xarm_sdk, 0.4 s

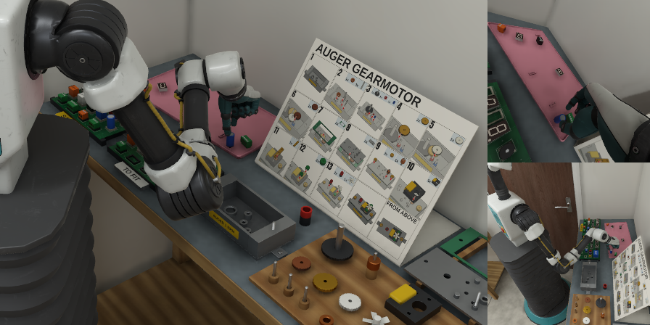R 463 -393 58, 0 0 -100, 96 -29 0, 13, tips 15 27 124, 15 67 126, 6 43 74, -10 40 66, -21 39 60. Base. Camera -1056 -419 1039, 81 0 -58, 4 -100 6
arm.set_servo_cartesian([462.7, -392.6, 57.7, 179.9, 0.0, 73.3])
arm.set_gripper_position(117)
arm.move_thumb(15.1, 26.9, 124.2)
arm.move_index(15.4, 66.9, 125.5)
arm.move_middle(6.5, 43.3, 74.2)
arm.move_ring(-9.6, 40.0, 65.7)
arm.move_little(-21.5, 39.1, 59.5)
base.move(0.0, 0.0, 0.0)

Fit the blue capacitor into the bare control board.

arm.set_servo_cartesian([461.2, -392.9, 46.3, 179.8, 0.0, 73.4])
arm.move_thumb(14.9, 27.1, 124.2)
arm.move_index(15.4, 66.6, 125.5)
arm.move_middle(6.4, 43.3, 74.2)
arm.move_ring(-9.7, 40.2, 65.1)
arm.move_little(-20.9, 38.8, 58.9)
base.move(0.1, 0.0, 0.0)
